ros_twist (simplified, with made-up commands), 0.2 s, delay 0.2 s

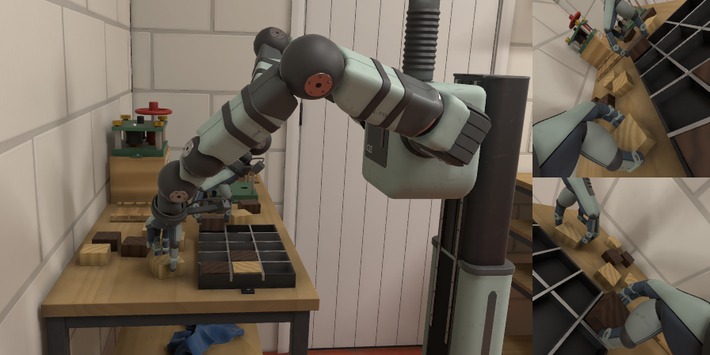R 470 -88 54, 0 8 -100, 100 0 0, 47, tips 12 9 105, 20 69 105, 5 69 105, -8 36 47. L 558 99 27, 1 0 -100, -38 92 -1, 49, tips 13 -9 105, 20 -71 106, 5 -71 105, -8 -34 54. Base. Camera 489 1058 404, -12 -97 -22, -99 11 3

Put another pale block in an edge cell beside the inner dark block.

right_twist: {linear: {x: 0.002, y: 0.013, z: -0.029}, angular: {x: -0.22, y: -0.04, z: 0.01}}
right_gripper: {position: 0.033}
right_thumb: {thumb_x: 0.000, thumb_y: 0.000, thumb_z: 0.000}
right_index: {index_x: 0.000, index_y: 0.000, index_z: 0.000}
right_middle: {middle_x: 0.000, middle_y: 0.000, middle_z: 0.000}
right_ring: {ring_x: 0.000, ring_y: 0.000, ring_z: 0.000}
left_twist: {linear: {x: 0.000, y: 0.002, z: -0.002}, angular: {x: 0.00, y: 0.00, z: 0.00}}
left_gripper: {position: 0.032}
left_thumb: {thumb_x: 0.000, thumb_y: -0.006, thumb_z: -0.003}
left_index: {index_x: -0.002, index_y: 0.009, index_z: -0.002}
left_middle: {middle_x: -0.001, middle_y: 0.009, middle_z: -0.003}
left_ring: {ring_x: 0.000, ring_y: 0.000, ring_z: -0.006}
cmd_vel: {linear: {x: 0.000, y: 0.000}, angular: {z: 0.00}}
